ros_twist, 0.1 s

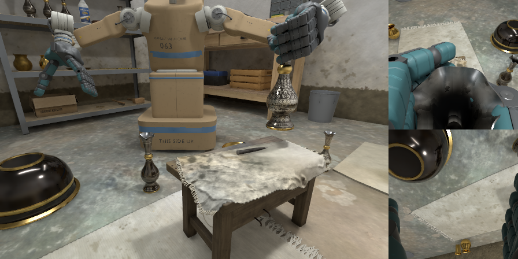R 597 -384 431, 34 6 -94, -17 99 1, 156, tips 0 -96 181, 43 93 184, 14 93 184, -14 93 184, -43 93 184. L 733 376 577, 48 -76 -43, -85 -53 -2, 0, tips 0 8 176, 43 -7 182, 14 -7 182, -14 -7 182, -43 -7 182. Camera 1370 154 525, -95 -4 -32, -4 100 -1

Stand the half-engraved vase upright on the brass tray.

right_twist: {linear: {x: 0.000, y: 0.000, z: 0.000}, angular: {x: 0.00, y: 0.00, z: 0.00}}
right_gripper: {position: 0.156}
right_thumb: {thumb_x: 0.000, thumb_y: 0.000, thumb_z: 0.000}
right_index: {index_x: 0.000, index_y: 0.000, index_z: 0.000}
right_middle: {middle_x: 0.000, middle_y: 0.000, middle_z: 0.000}
right_ring: {ring_x: 0.000, ring_y: 0.000, ring_z: 0.000}
right_little: {little_x: 0.000, little_y: 0.000, little_z: 0.000}
left_twist: {linear: {x: -0.225, y: -0.055, z: -0.010}, angular: {x: -0.05, y: 0.02, z: -0.47}}
left_gripper: {position: 0.000}
left_thumb: {thumb_x: 0.000, thumb_y: 0.000, thumb_z: 0.000}
left_index: {index_x: 0.000, index_y: 0.000, index_z: 0.000}
left_middle: {middle_x: 0.000, middle_y: 0.011, middle_z: 0.009}
left_ring: {ring_x: 0.000, ring_y: 0.000, ring_z: 0.000}
left_little: {little_x: 0.000, little_y: 0.000, little_z: 0.000}
